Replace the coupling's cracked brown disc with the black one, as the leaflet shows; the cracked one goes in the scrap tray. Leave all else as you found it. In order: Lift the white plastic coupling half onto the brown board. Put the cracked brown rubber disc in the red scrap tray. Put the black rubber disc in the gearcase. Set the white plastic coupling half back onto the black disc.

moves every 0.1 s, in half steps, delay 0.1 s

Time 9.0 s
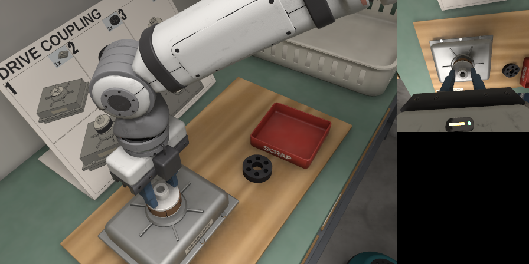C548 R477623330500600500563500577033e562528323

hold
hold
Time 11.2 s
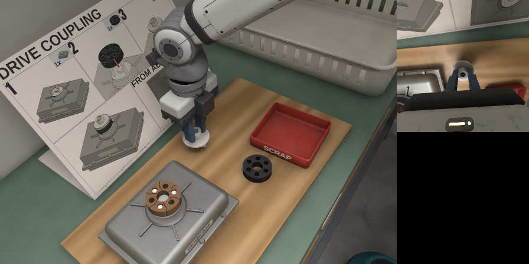C548 R489639373500600500563500577023e561532343

R500512500
R500504500
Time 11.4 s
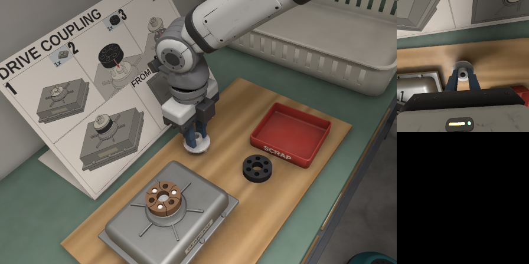C548 R489643373500600500563500577023e560533343

hold
hold
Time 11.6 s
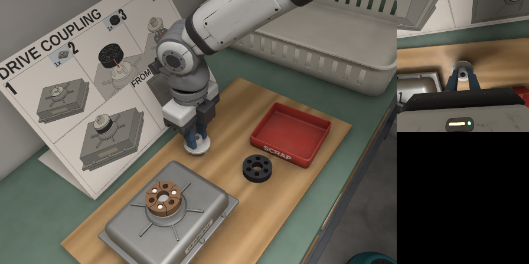C548 R489643373500600500563500577023e560533343

R500498500500500500540
R500498500500500500540
R500496500500500500540
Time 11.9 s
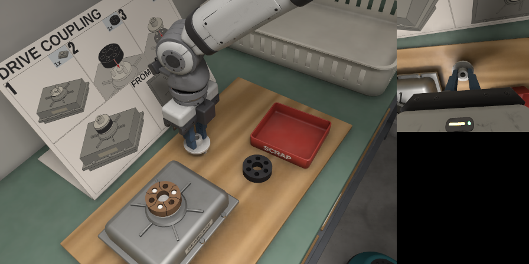C548 R489643373500600500563500577023e560533343

R500494500500500500540
R500476500500500500534
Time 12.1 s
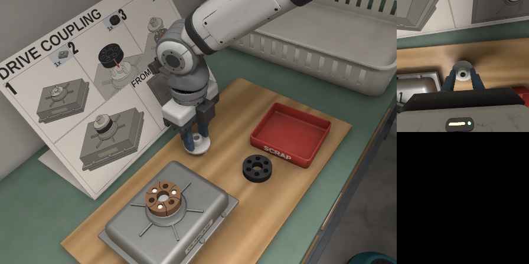C548 R489643373500600500563500577035e560533343

R500456498
R499430490
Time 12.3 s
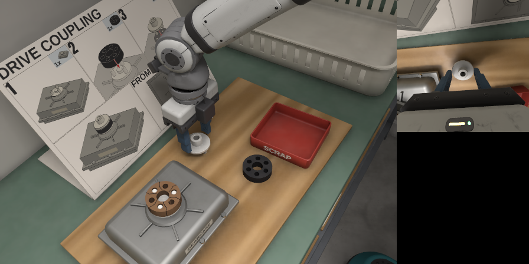C548 R489641373500600500563500577058e561533343

R495416478
R487414457
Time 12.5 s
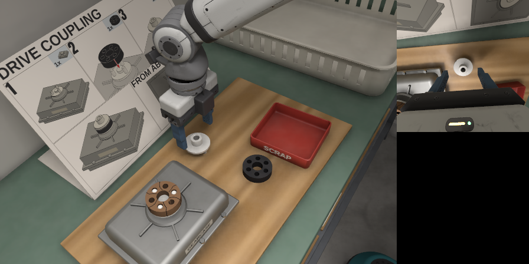C548 R489635373500600500563500577074e563530342

R481426436
R474448416
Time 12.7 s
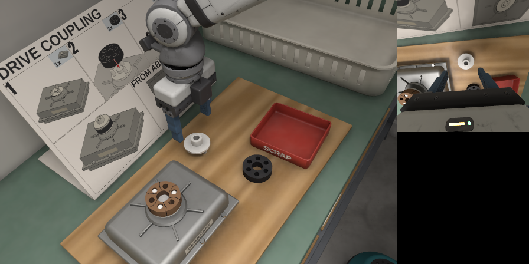C548 R488626369500600500563500577074e566528339

R471468407
R470486401
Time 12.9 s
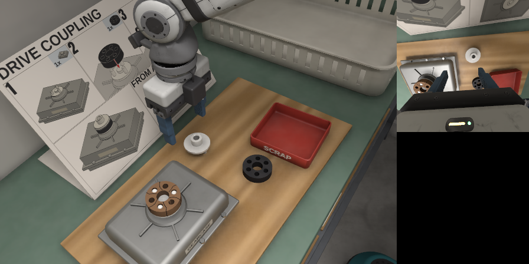C548 R486620361500600500563500577074e567526335

R470496399
R470504399
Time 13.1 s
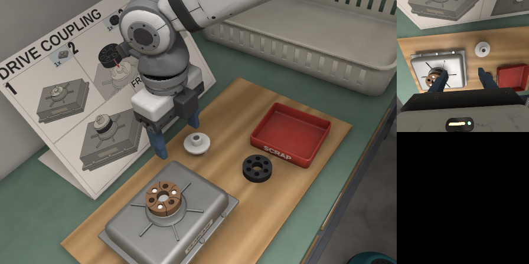C548 R483618351500600501563499577074e566526331

R473510404
R480526428
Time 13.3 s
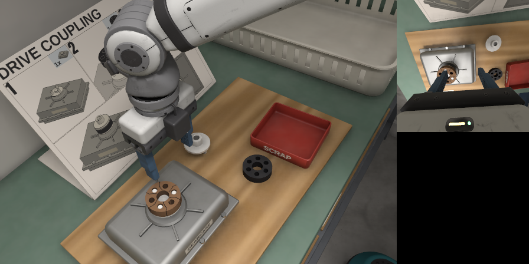C548 R480618341500600501563499577074e565526327

R487540455
R494544481
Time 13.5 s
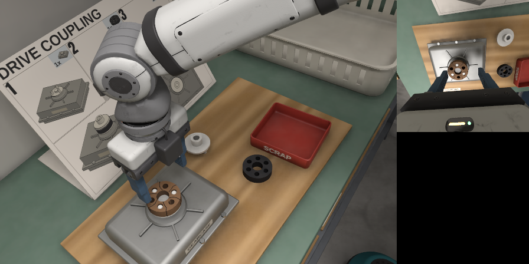C548 R478620332500600501563499577074e563527324

R497536494
R502518500
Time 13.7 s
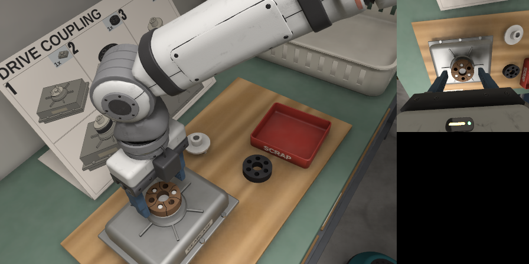C548 R477625330500600500563499577074e561529323

hold
R500500500
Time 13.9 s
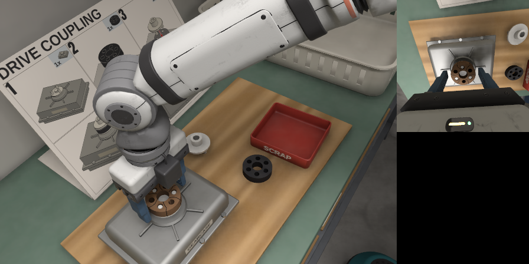C548 R477628330500600500563500577074e560529323

hold
hold
